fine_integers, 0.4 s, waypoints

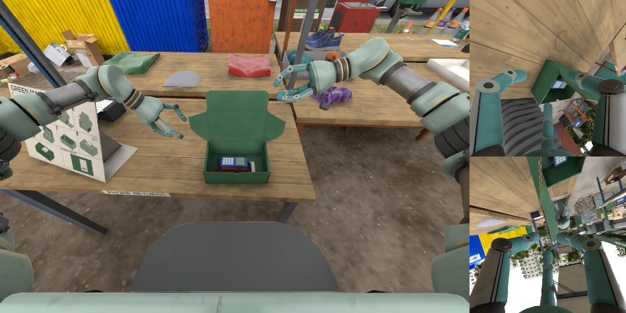R 604 -143 1097, 8 90 -43, -62 38 68, 32, tips 0 -24 147, 21 12 146, -21 12 147. L 587 215 955, 8 -58 -81, 84 -40 37, 77, tips 0 47 146, 40 -23 146, -41 -23 147. Base. Head 0 50. Camera 104 1 1378, 64 0 -77, 0 -100 0
60434,-14304,109686,-7231,22343,13703,3237,0,-2429,14663,2102,1242,14640,-2071,1181,14668,58674,21491,95455,22196,12452,-2929,7726,0,4701,14612,4010,-2299,14605,-4054,-2308,14654,0,0,0,12,8716

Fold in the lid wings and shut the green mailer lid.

60434,-14304,109686,-7244,22336,13704,3291,0,-2455,14672,2130,1267,14652,-2106,1192,14679,60875,20493,95655,22541,7686,-3358,7751,0,4718,14613,4116,-2338,14607,-4029,-2326,14661,27,-40,7,21,8714
